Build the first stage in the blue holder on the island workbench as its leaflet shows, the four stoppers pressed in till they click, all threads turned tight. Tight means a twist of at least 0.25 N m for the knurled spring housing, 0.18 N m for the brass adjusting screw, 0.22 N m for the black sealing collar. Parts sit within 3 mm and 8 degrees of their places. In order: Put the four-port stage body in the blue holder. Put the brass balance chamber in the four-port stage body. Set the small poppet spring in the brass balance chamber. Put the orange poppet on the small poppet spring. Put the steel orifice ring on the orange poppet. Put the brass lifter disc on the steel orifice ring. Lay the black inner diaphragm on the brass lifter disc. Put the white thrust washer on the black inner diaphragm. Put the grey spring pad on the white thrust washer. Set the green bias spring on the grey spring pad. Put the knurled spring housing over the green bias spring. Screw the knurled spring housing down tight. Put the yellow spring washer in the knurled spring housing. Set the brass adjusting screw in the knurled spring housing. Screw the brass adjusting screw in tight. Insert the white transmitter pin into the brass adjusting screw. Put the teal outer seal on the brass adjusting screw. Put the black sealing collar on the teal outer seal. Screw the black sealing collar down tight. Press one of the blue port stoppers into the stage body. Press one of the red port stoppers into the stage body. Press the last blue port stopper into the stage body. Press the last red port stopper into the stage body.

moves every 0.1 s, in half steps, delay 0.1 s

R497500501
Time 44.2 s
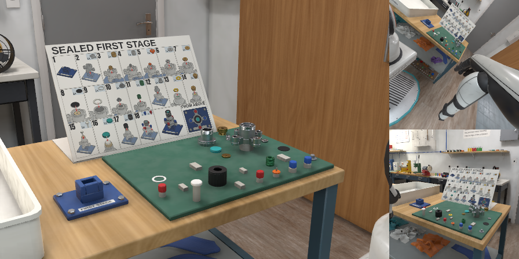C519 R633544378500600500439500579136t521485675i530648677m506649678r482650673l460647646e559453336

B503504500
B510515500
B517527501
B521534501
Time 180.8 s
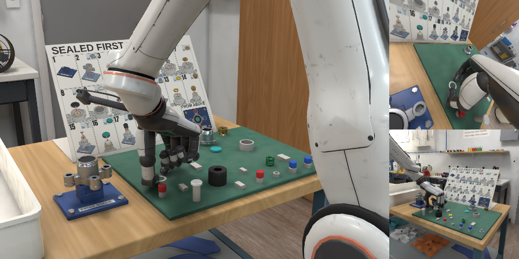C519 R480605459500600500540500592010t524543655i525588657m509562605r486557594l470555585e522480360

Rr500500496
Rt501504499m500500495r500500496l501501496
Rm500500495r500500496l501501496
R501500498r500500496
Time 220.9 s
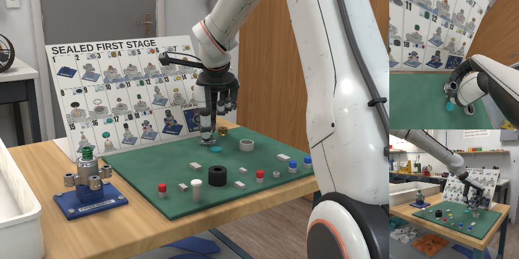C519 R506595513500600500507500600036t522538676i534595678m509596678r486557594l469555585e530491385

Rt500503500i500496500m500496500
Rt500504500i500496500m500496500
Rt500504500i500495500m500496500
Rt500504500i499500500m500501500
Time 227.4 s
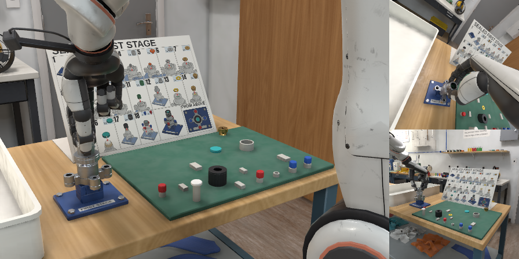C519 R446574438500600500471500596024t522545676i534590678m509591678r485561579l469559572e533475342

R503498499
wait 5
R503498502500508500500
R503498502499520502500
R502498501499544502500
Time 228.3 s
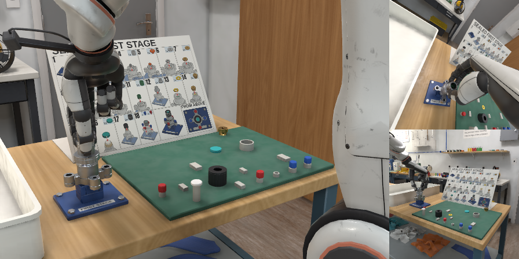C519 R447574438500600500473500596023t522545676i534590678m508590678r485561579l469559572e533475342

R502498501500570500500
R502500501501586498500
R502500501499592497500
R502500501498594499500
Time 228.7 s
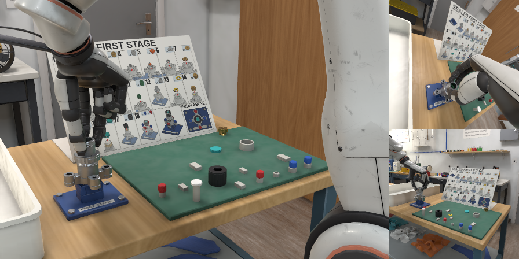C519 R447574439499600500520500598023t522545676i534589678m508590678r485561579l469559572e525476347

R502500501497594498500
R502500501497594498500
R502500501497596498500
R504500501497598498500
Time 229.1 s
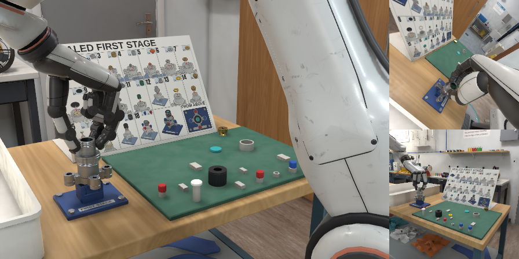C519 R446574439499600501579501562023t521545676i534589678m508590678r485561579l469559572e508484357

R504500501497588498500t501508498i499496499m500496499
R503502499498550499500t501503500i500499500m500499500
R502502501497504501500t501500500i500501500m500501500
R506500499497456501500t501500500i500502500m500502500
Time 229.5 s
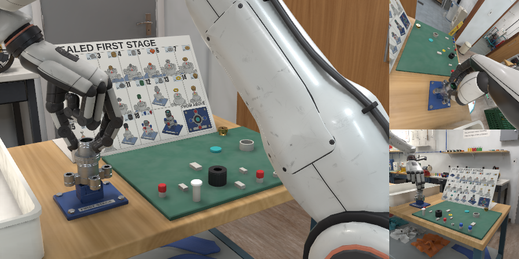C519 R446575439500600501600500507025t521543677i534589678m508590678r485561579l469559572e496494368

R506500499498422499500t500499499i500503500m500503500
R504498498500406500500t499499499i500503500m500503500
R502496497502402501500t499497499i500505500m500504500r500499502l500499502
R502496497502406501500t499496500
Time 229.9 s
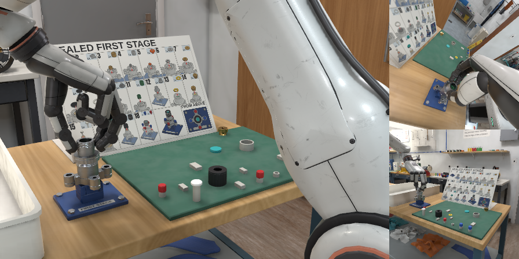C519 R447575439500600499580500560032t522540676i534592678m508593678r485561579l469559572e508483357

R502496497502406501500m500502500r500497508l501497507
R502496497502406501500r500498506l501499504
R502496497502408504500t500503500i500498500m501498500r500498511l502498509
R502496497502414504500t500505500i500496500m501496500l501499507
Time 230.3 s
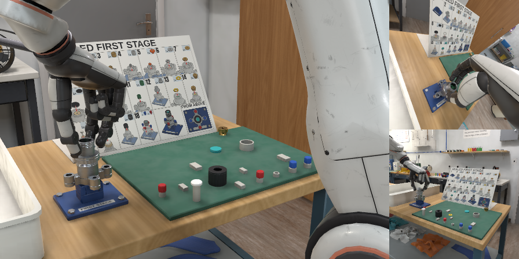C519 R447575439501600499530501595038t521536676i534596678m508596678r485558586l469557578e521477349

R504496498502420504500t500505500m500495500
R504496498502444504500t500504500i500496500m500495500
R504496501502470504500t500501500i499500500m500499500
R503496499501496503500t500504499i499498500m500499499r500500498l501500499
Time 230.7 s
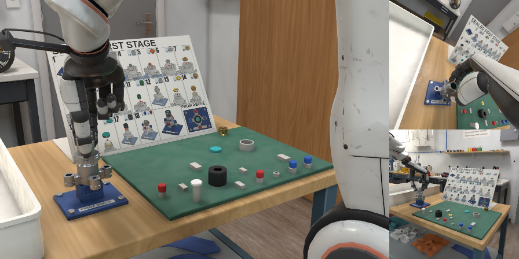C519 R447575439501600499475501597028t521542676i534591678m509591678r486557594l470556585e532475343

R501496498501516503500t501508498i499496499m500497498r500500496l501500496
R500498500500544500500t501511497i500495498m500495498r500500496
R500498500500568500500r500500496l501501496
R500498500500584500500i499495499m500495499r500500496l501501496
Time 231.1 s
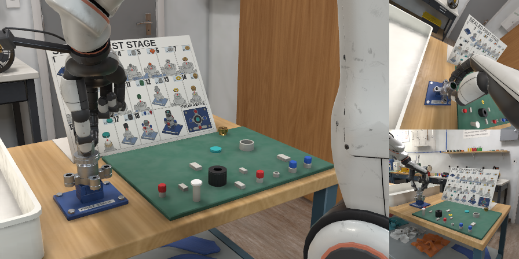C519 R447575438500600499486501599025t521544676i533590678m509590677r486557590l470556581e531475343

R500498500500590500500r500501496
R501498503499592497500r500501496l500501497
R501498503498596496500t502511498i499494499r500501496l500501497
R502500501497598498500
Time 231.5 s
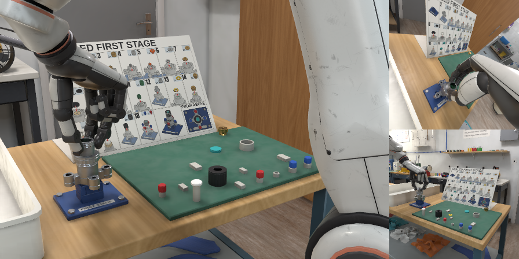C519 R447575439499600501558500582024t521544676i533590678m509589677r486557585l470557577e512481354

R502500501497596498500r500501496l500501497
R503500502497596498500t503510498i500496499l500501497
R503500502497592501500t502507498i500497499m500498499l500501498
R502500501497554501500t501503500i500499500m500499500r500500501l500500501
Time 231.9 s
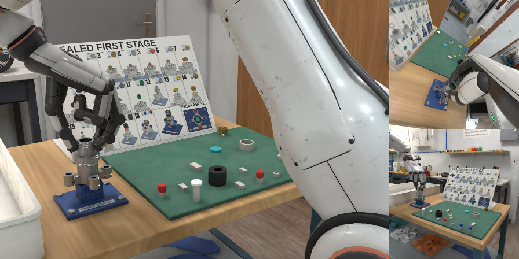C519 R446574439500600501595500531024t520543676i533589678m509588677r486558581l469559573e500490364

R503500499498508499500t500499500i499500500m500501500r500499502
R506500499498460499500i499502500m500501500
R504500501498424499500t501499500i500502500m500502500r500500501l501499501
R503498499500408500500t500499500i500503500m500503500
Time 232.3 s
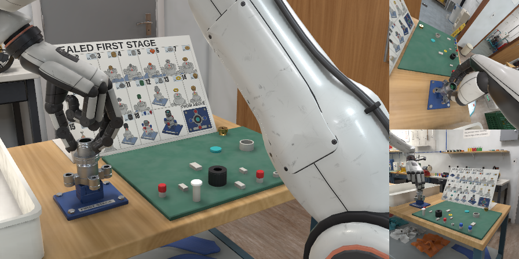C519 R446575439500600500598500519027t520541677i533590678m509589677r486557582l469559574e498492366

R502496497502406501500t500496499i500505500m500505500r500500502l501499501
R502496497502404501500t500496499m500505500r500501505l500499502
R502496497502404501500r500500505l500499502
R502496497502406501500t501499500r499500505l501497505
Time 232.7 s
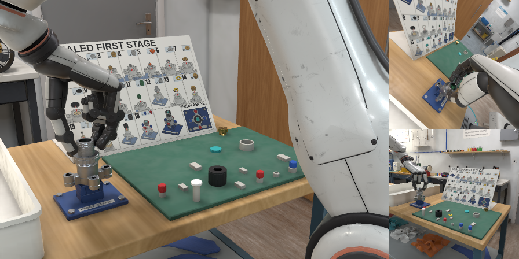C519 R446575439500600499563500578036t521537676i533595678m509594677r486557585l469557576e512481354

R504496498501408503500t501502500i501498500m500498500r499499507l501499508
R504496498502412504500t501504500i501495500m500496500
R504496498502418504500m500496500r500500503
R504496498502444504500t500503500i500495500m500496500l500500501
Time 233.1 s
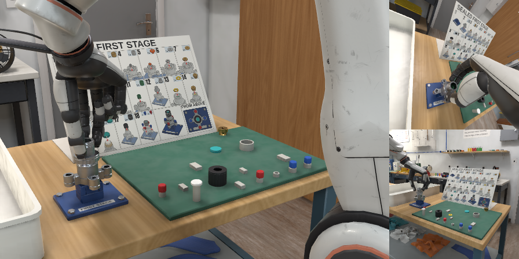C519 R446575439501600499498501600034t521538676i534594678m509594678r486557593l470555584e528476345

R503496499502470504500t500503501
R503496499501494503500i500499500
R501498498501514503500t500499500i499498499m499500500
R501498498500542500500t500502499i499496499m500498499r500500499l501500499
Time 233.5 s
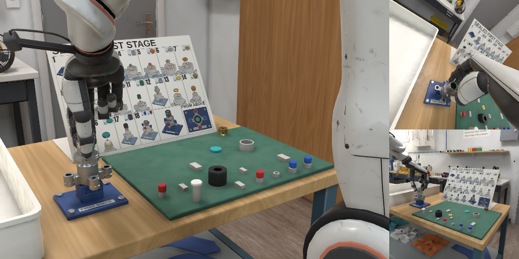C519 R447575439500600500472500596028t522542677i534591678m509591678r486557594l469555585e533475342

R503498499500566500500t500506498i499495499m500496499r500500496l501501496
R502500501500582500500t501510497i499493498m500494498r500500496
R502500501498590499500t501510497r500500496l501501496
R500500500499596497500i499493498m500495498r500500496l501501497
